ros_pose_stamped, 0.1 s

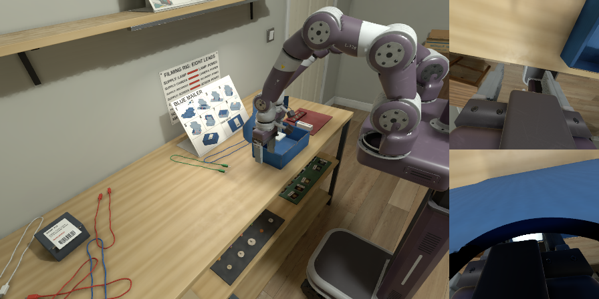R 499 62 125, 0 0 -100, -1 -100 0, 58. L 417 258 162, -1 2 -100, 0 -100 -2, 70. Base. Camera -17 899 751, 58 -57 -58, -74 -66 -9
right_pose: {position: {x: 0.4989, y: 0.0618, z: 0.1248}, orientation: {x: 1.000, y: -0.003, z: -0.002, w: 0.002}}
right_gripper: {position: 0.0579}
left_pose: {position: {x: 0.4171, y: 0.2584, z: 0.1618}, orientation: {x: -1.000, y: 0.002, z: 0.004, w: 0.008}}
left_gripper: {position: 0.0703}
base: {forward: 0.0000, left: 0.0000, turn_left: 0.000}

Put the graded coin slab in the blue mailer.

right_pose: {position: {x: 0.5016, y: 0.0747, z: 0.1238}, orientation: {x: 1.000, y: -0.003, z: -0.001, w: -0.001}}
right_gripper: {position: 0.0488}
left_pose: {position: {x: 0.4170, y: 0.2581, z: 0.1619}, orientation: {x: -1.000, y: 0.002, z: 0.005, w: 0.009}}
